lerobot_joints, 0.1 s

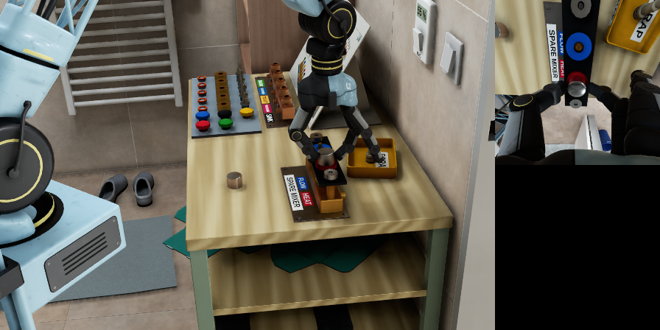R joints 13 33 -8 108 8 39 25, 655 -210 115, 1 0 -100, 63 -77 0, 32, tips 0 -30 175, 30 102 174, 0 26 177, -30 99 175. Torso joints 485. Camera -374 -780 724, 70 53 -47, 58 -82 -6
{"j1.pos": 13.1, "j2.pos": 32.8, "j3.pos": -8.3, "j4.pos": 108.4, "j5.pos": 7.8, "j6.pos": 39.0, "j7.pos": 24.5, "grip.pos": 21, "thumb_x.pos": 0.0, "thumb_y.pos": -30.0, "thumb_z.pos": 174.5, "index_x.pos": 30.3, "index_y.pos": 102.2, "index_z.pos": 173.9, "middle_x.pos": 0.0, "middle_y.pos": 25.6, "middle_z.pos": 177.3, "ring_x.pos": -30.3, "ring_y.pos": 98.6, "ring_z.pos": 175.3, "t1.pos": 485.1}

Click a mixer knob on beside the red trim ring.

{"j1.pos": 13.1, "j2.pos": 32.3, "j3.pos": -8.4, "j4.pos": 108.3, "j5.pos": 7.7, "j6.pos": 39.5, "j7.pos": 24.6, "grip.pos": 30, "thumb_x.pos": 0.0, "thumb_y.pos": -37.1, "thumb_z.pos": 175.6, "index_x.pos": 30.3, "index_y.pos": 116.5, "index_z.pos": 163.7, "middle_x.pos": 0.0, "middle_y.pos": 33.3, "middle_z.pos": 177.5, "ring_x.pos": -30.3, "ring_y.pos": 115.4, "ring_z.pos": 164.7, "t1.pos": 485.2}
